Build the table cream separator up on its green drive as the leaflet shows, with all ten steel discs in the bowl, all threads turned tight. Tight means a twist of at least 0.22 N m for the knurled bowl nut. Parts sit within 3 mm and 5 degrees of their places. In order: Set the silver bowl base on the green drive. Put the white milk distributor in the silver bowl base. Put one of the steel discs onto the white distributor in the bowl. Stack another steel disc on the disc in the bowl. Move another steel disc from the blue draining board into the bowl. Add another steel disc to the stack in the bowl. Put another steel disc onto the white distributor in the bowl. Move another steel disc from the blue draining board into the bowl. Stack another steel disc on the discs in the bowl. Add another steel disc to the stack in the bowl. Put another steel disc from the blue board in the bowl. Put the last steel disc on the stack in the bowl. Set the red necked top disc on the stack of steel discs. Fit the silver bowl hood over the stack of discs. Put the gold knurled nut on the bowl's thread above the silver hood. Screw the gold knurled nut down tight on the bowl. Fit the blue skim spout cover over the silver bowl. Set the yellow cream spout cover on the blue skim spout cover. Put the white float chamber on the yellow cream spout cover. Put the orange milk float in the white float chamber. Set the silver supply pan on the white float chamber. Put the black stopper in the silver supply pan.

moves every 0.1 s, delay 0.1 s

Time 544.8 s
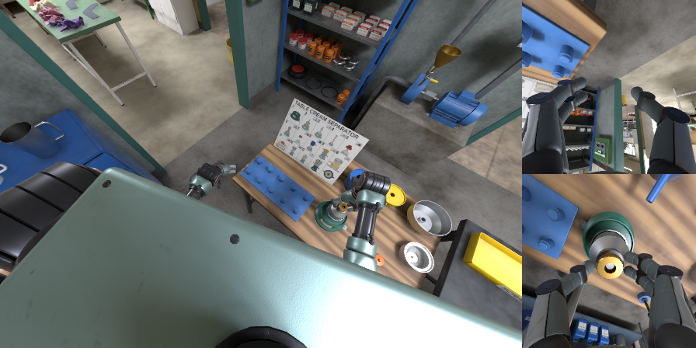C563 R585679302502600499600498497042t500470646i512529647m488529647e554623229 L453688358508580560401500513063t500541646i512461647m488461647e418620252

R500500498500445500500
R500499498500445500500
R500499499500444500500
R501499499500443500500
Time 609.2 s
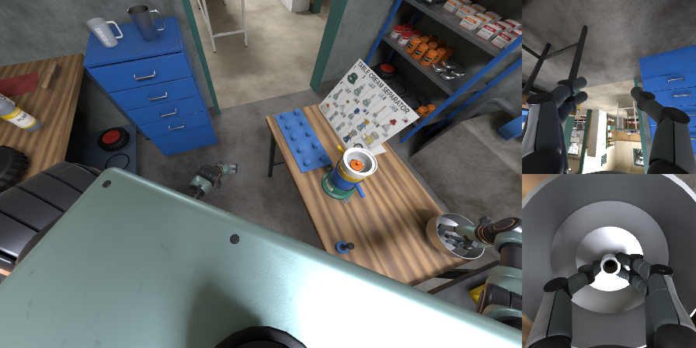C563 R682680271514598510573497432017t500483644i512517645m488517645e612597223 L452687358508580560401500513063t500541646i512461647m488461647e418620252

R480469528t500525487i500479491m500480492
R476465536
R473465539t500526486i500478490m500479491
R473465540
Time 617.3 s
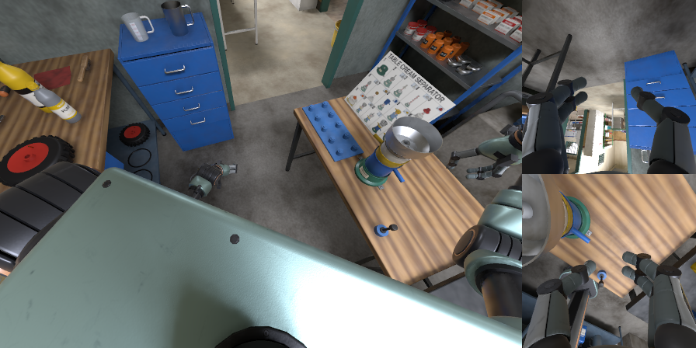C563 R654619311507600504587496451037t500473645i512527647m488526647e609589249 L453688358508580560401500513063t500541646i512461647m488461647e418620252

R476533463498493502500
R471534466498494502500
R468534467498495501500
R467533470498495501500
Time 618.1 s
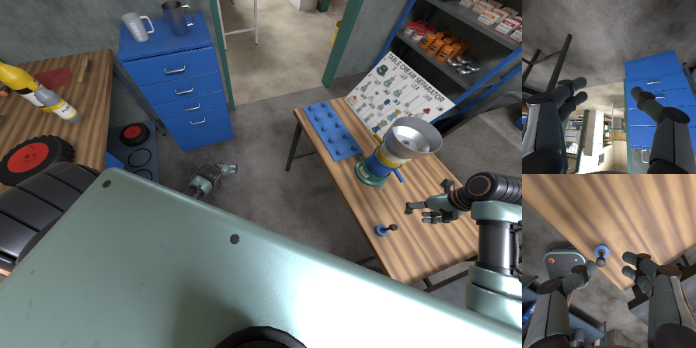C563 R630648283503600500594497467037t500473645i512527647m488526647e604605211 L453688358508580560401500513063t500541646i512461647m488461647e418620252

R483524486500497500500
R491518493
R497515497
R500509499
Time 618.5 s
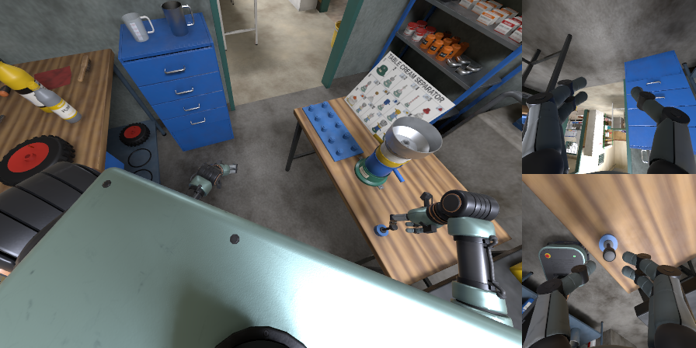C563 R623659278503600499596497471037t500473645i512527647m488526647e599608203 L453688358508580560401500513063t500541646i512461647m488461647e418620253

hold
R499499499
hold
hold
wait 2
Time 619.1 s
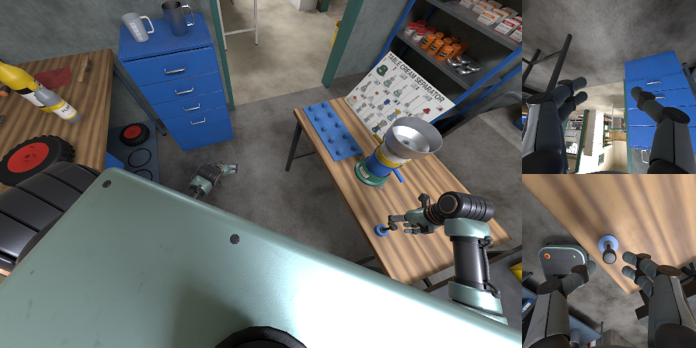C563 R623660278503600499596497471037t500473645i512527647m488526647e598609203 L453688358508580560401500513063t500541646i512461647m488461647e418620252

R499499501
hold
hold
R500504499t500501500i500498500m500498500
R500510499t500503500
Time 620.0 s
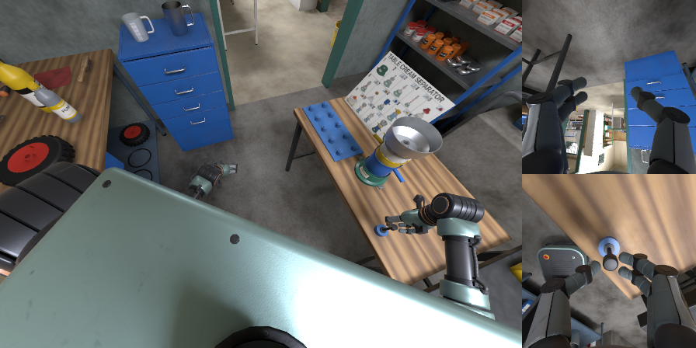C563 R623666279503600499596497471021t500481644i512520646m488519646e594611205 L453688358508580560401500513063t500541646i512461647m488461647e418620252

R500501499t500508498i500494498m500494498
Rt500516492i500488494m500487494
Rt500525485i500481491m500480490
R499498499m500480491
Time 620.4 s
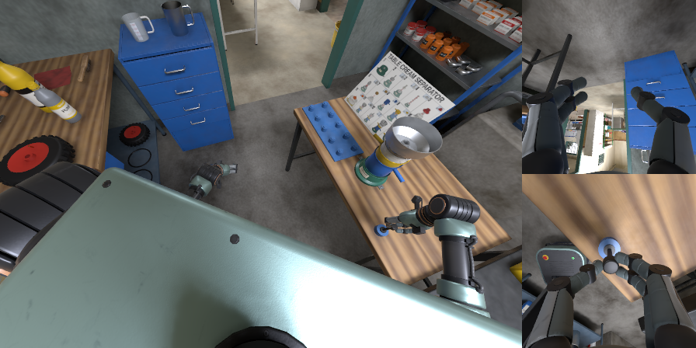C563 R623667279503600499596497471014t500485645i512516646m488516646e594611205 L453688358508580560401500513063t500541646i512461647m488461647e418620252

R499490499t500520491i500484494m500482493
R500480499t500518492i500485494m500483493
R503471501
R508466505
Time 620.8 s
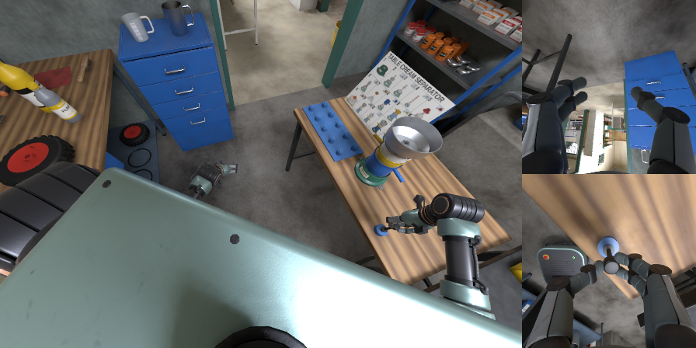C563 R623664278503600499596497471013t500486644i512515646m488516646e596610204 L453688358508580560401500513063t500541646i512461647m488461647e418620252

R519463511
R529461517499499501500
R536461522
R539465524500498500500
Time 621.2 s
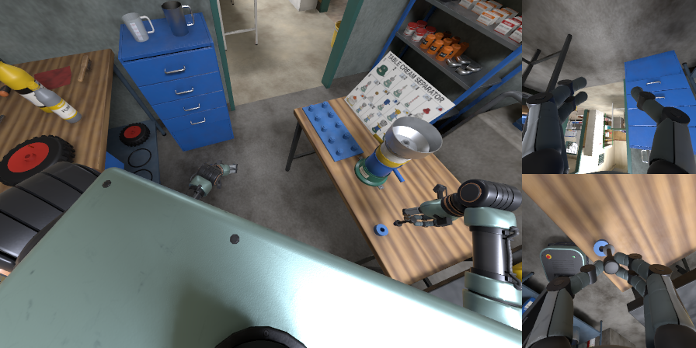C563 R631649283503600499596497471013t500486644i512515646m488516646e604605210 L453688358508580560401500513063t500541646i512461647m488461647e418620253

R539468524
R541467524500498499500
R539468525t500520490i500484494m500481492
R537467527500498499500
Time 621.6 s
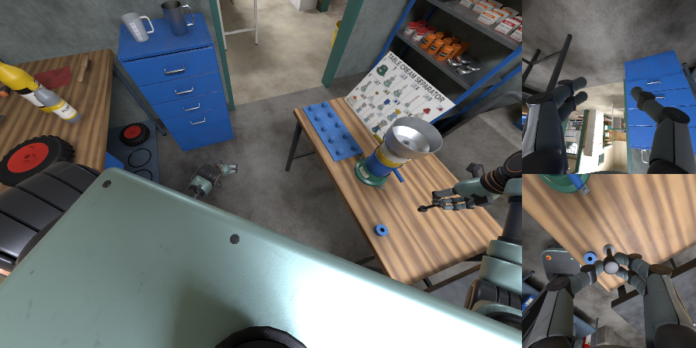C563 R648635293502600499596498474013t500486644i512515646m488516646e610598227 L453688358508580560401500513063t500541646i512461647m488461647e418620252

R533465529t500523488i500482492m500479491
R528462532501498499500t500526486i500480491m500477490
R518459535501497499500t500527485i500479490m500476489
R508456537500497499500
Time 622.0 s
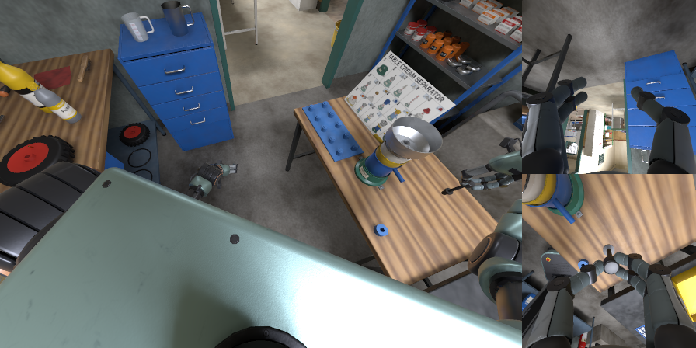C563 R663620305502600499597498476012t500486644i512515646m488516646e613585248 L453688358508580560401500513063t500541646i512461647m488461647e418620252

R496456537500497499500
R486456536500497499500t500524487i500481492m500478490
R478460533500498499500t500521489i500483493m500480491
R472462532501498499500t500518492i500486495m500483493
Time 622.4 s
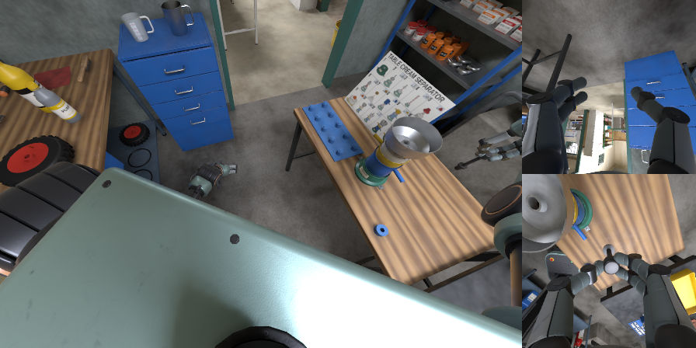C563 R662600323502600499598498481012t500486644i512515646m488516646e609562269 L453688358508580560401500513063t500541646i512461647m488461647e418620252

R466464531501498499500
R463467530500498499500
R461472531500497500500
R461479531500497500500
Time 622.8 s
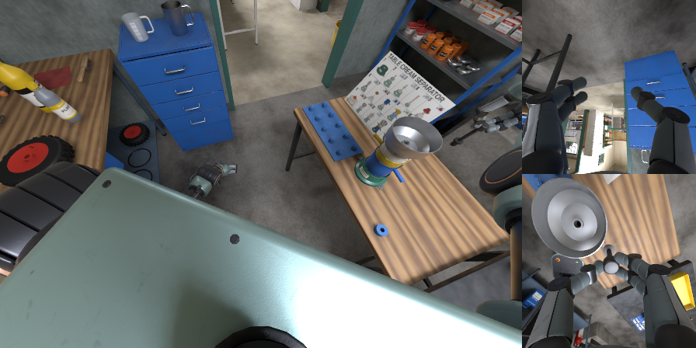C563 R651588335503600499599497483013t500486644i512515646m488516646e603555276 L453688358508580560401500513063t500541646i512461647m488461647e418620252

R466492527500498500500
R474505520
R483522512501499501500
R490534506
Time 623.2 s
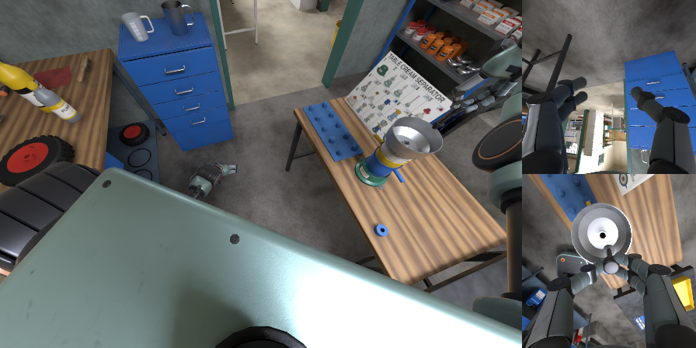C563 R637584347503600499599497486013t500486644i512515646m488516646e595548283 L453688358508580560401500513063t500541646i512461647m488461647e418620252

R497537501
R499532500
R499524498
R499515498
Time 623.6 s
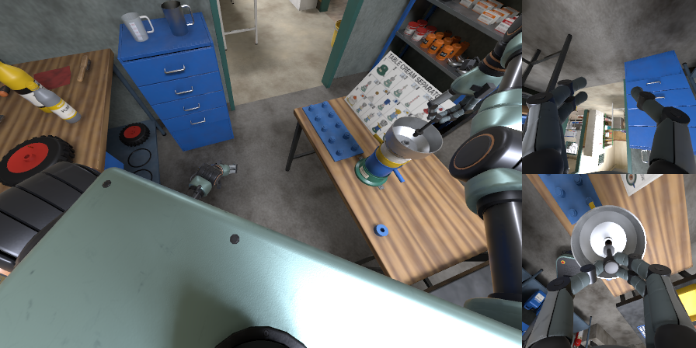C563 R634600350502600499599498487013t500486644i512515646m488516646e593558282 L453688358508580560401500513063t500541646i512461647m488461647e418620252

R499506498
R499501498
hold
hold
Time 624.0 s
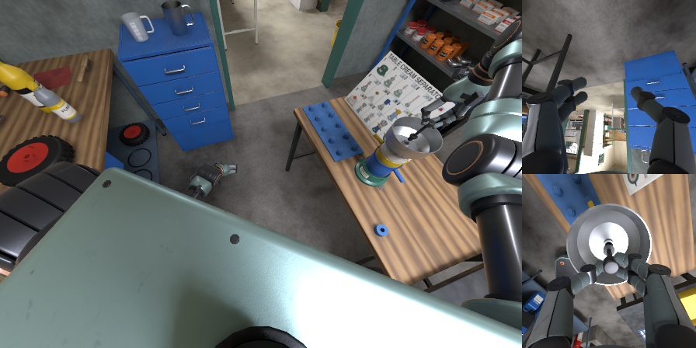C563 R634603350502600500599498487013t500486644i512515646m488516646e593559282 L453688358508580560401500513063t500541646i512461647m488461647e418620252

hold
hold
R499498497
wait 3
R499504498500500498500t500520490i500485494m500482492
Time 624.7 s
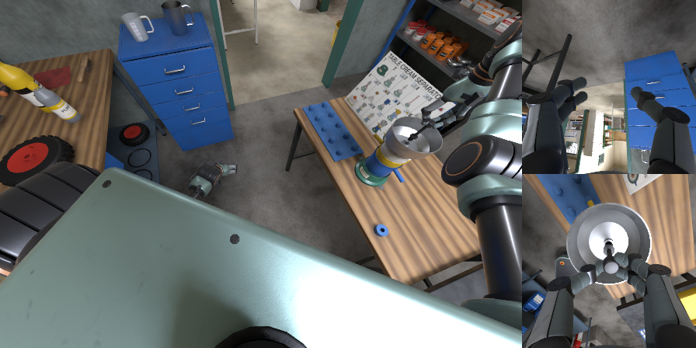C563 R634603349502600500599498487013t500486644i512515646m488516646e593560282 L453688358508580560401500513063t500541646i512461647m488461647e418620252

R498509498500500497500
R497512498
R499510499
R500511498
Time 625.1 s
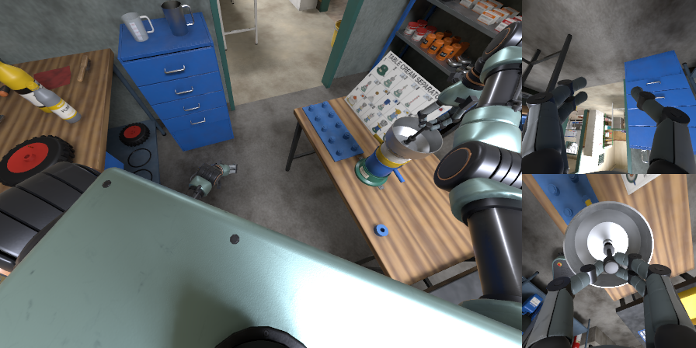C563 R634606349505600500599495487013t500486644i512515646m488516646e592564281 L453688358508580560401500513063t500541646i512461647m488461647e418620252

R499512498
R499513498
R499518498t500523488i500482493m500479491
R500518499t500526486i500480491m500477489
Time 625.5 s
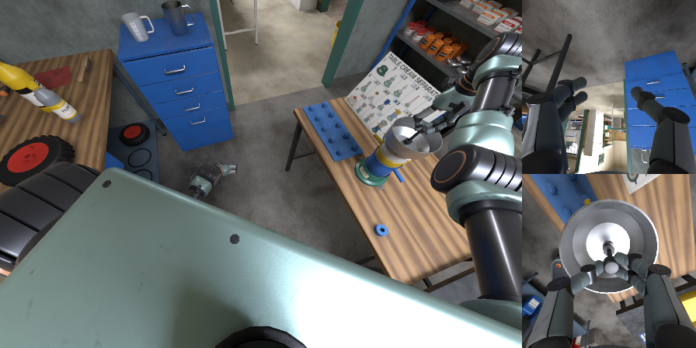C563 R634610350505600500599495487012t500486644i512515646m488516646e592566282 L453688358508580560401500513063t500541646i512461647m488461647e418620252

R500518498t500528484i500477490m500474488
R500518498t500528484i500477489m500475489
hold
hold
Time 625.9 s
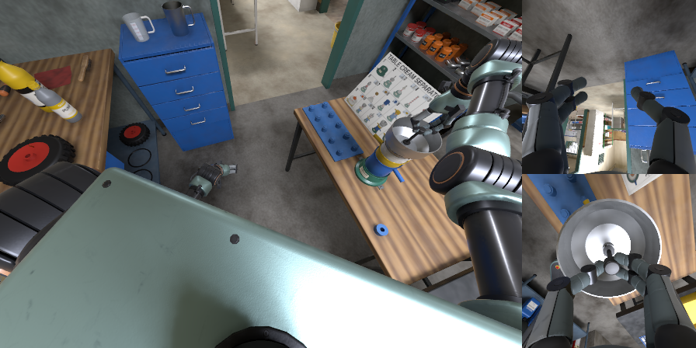C563 R635612351506600501599494487011t500487643i512515645m488516646e593566282 L453688359508580560401500513063t500541646i512461647m488461647e420620253

R500510498
R500503498t500521489i500482493m500481492
R500501498t500508497i500494498m500493498
R500500498t500499500i500501500m500501500
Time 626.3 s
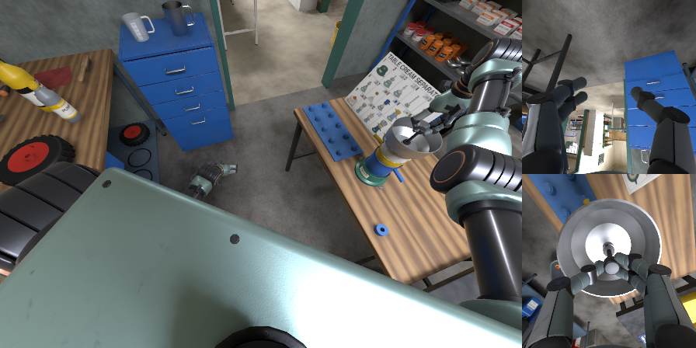C563 R635612350506600500599494487012t500487643i512515645m488516646e593565282 L453688358508580560401500513063t500541646i512461647m488461647e419620253

Rt500498500i500502500m500502500
Rt500498500i500503500m500503500
Rt500497500i500504500m500504500
Rt500492500i500507500m500507500
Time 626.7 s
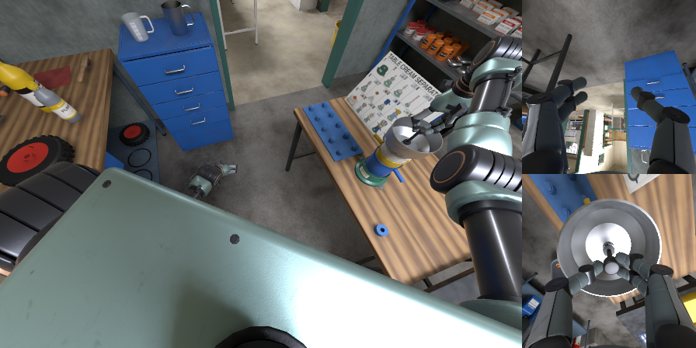C563 R634612350505600500599495487017t500484644i512517646m488518646e592566281 L453688358508580560401500513063t500541646i512461647m488461647e418620252

Rt500491501i500507500
hold
R499494498t500491502i500508501m500507501
R499487498t500485501i500515501m500514501
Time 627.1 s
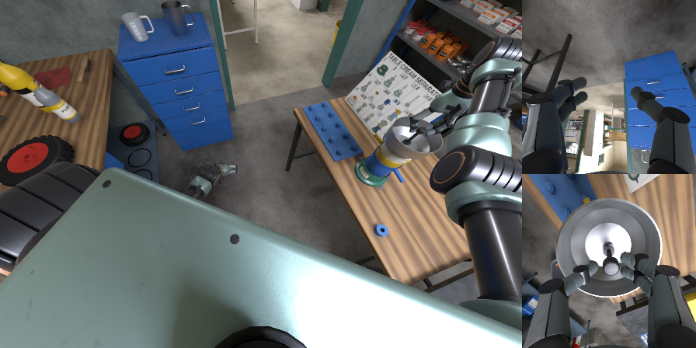C563 R634612349505600500599495487032t500475645i512524646m488525646e592566281 L453688358508580560401500513063t500541646i512461647m488461647e418620252

R500481497t500483500i500517500m500517500
R502480495501500500500t500487500i500513500
R506482489503500499500
R512485481507500499500m500503500
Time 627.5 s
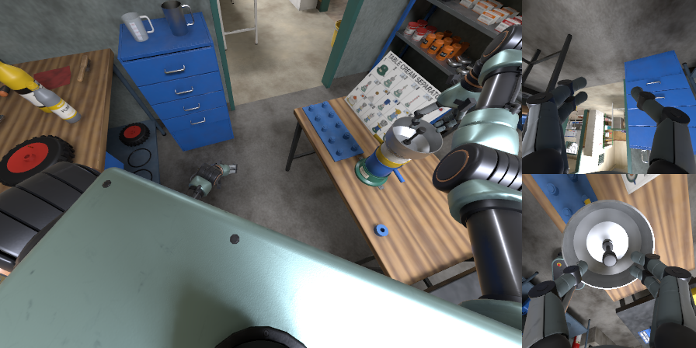C563 R635605348505600501599495487067t500458646i512541646m488541647e593566280 L453688358508580560401500513063t500541646i512461647m488461647e418620252

R517488473509500499500
R523488466512500499500
R527489461515500499500
R528490457517500498500
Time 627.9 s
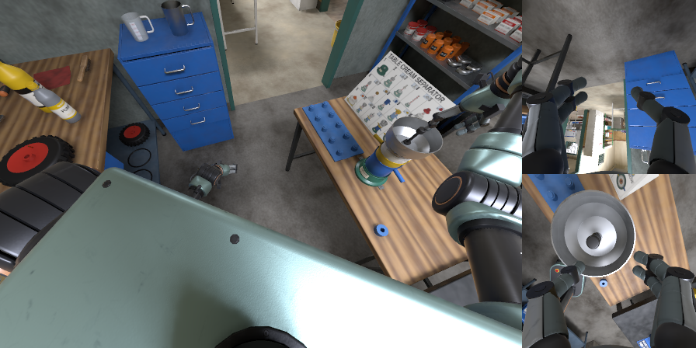C563 R641600339507599513599495486070t500456646i512543647m488543647e599577270 L453688358508580560401500513063t500541646i512461647m488461647e418620251

R529491455520500498500
R522493463517500498500
R514495475512500499500
R506497487507499500500
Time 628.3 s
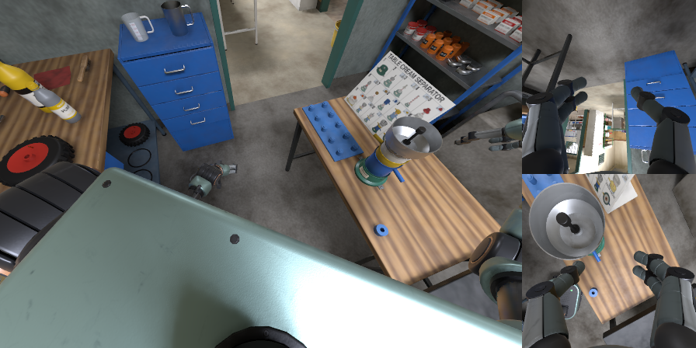C563 R653597323511592538599494485070t500456646i512543647m488543647e614587243 L452687358508580560401500513063t500541646i512461647m488461647e418620252

hold
R499498500501500500500
R499499500
hold
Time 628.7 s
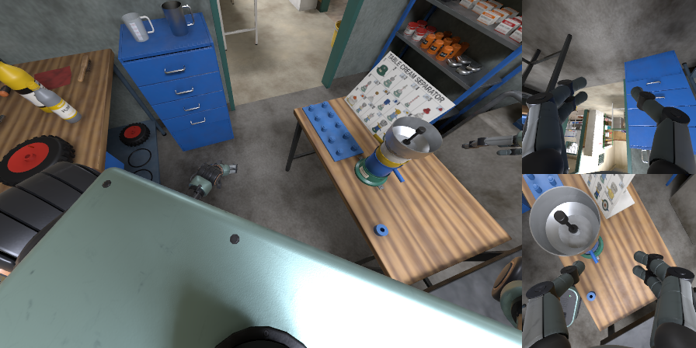C563 R655596320511589544599495485070t500456646i512543647m488543647e617586234 L453688358508580560401500513063t500541646i512461647m488461647e418620252

hold
hold
hold
hold
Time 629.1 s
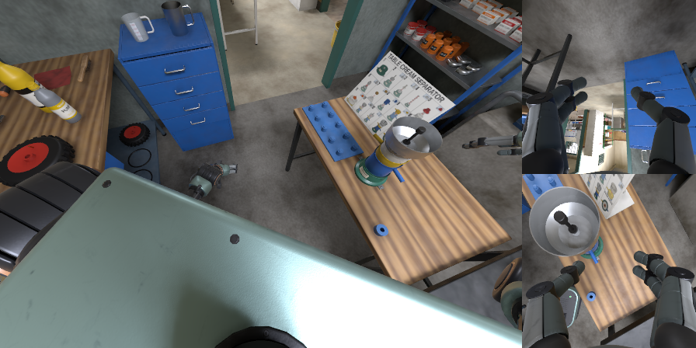C563 R655596319511589544599495485070t500456646i512543647m488543647e617586234 L453688358508580560401500513063t500541646i512461647m488461647e418620252

hold
hold
hold
hold
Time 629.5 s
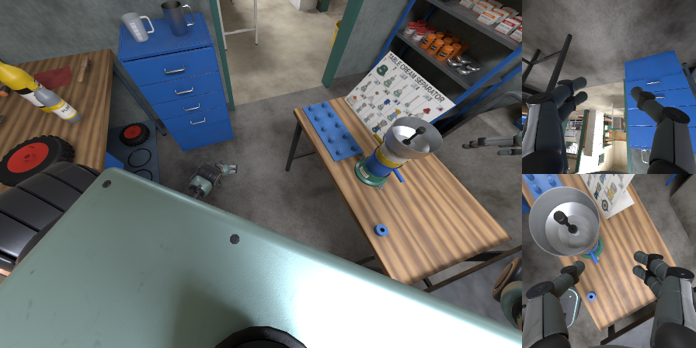C563 R655596319511589544599495485070t500456646i512543647m488543647e617586234 L453688358508580560401500513063t500541646i512461647m488461647e418620252

hold
hold
hold
hold
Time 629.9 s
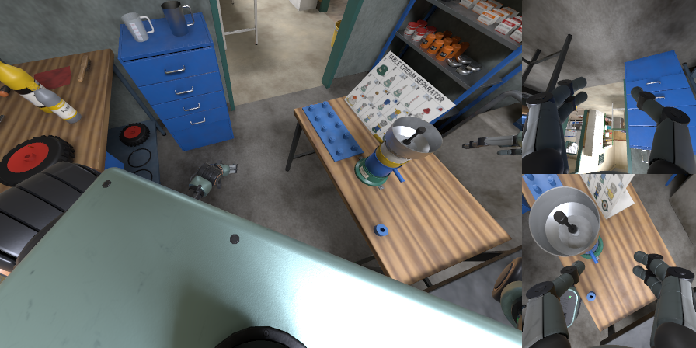C563 R655596319511589544599495485070t500456646i512543647m488543647e617586234 L453688358508580560401500513063t500541646i512461647m488461647e418620252

done
